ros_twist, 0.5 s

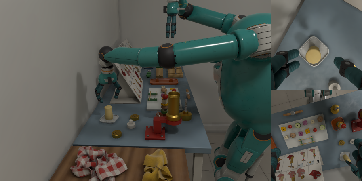R 371 -32 412, 0 0 -100, 0 100 0, 126, tips 0 -75 146, 12 74 147, -12 74 147. L 657 188 124, 12 -17 -98, -78 -62 1, 62, tips 0 39 145, 12 -39 147, -12 -39 146. Base. Camera 211 1127 544, 28 -89 -35, -96 -29 -4

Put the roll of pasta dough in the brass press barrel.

right_twist: {linear: {x: 0.000, y: 0.000, z: 0.000}, angular: {x: 0.00, y: 0.00, z: 0.00}}
right_gripper: {position: 0.126}
right_thumb: {thumb_x: 0.000, thumb_y: 0.000, thumb_z: 0.000}
right_index: {index_x: 0.000, index_y: 0.000, index_z: 0.000}
right_middle: {middle_x: 0.000, middle_y: 0.000, middle_z: 0.000}
left_twist: {linear: {x: 0.002, y: 0.012, z: -0.041}, angular: {x: 0.01, y: -0.01, z: 0.01}}
left_gripper: {position: 0.052}
left_thumb: {thumb_x: 0.000, thumb_y: -0.010, thumb_z: 0.000}
left_index: {index_x: 0.000, index_y: 0.008, index_z: 0.000}
left_middle: {middle_x: 0.000, middle_y: 0.010, middle_z: 0.000}
cmd_vel: {linear: {x: 0.000, y: 0.000}, angular: {z: 0.000}}
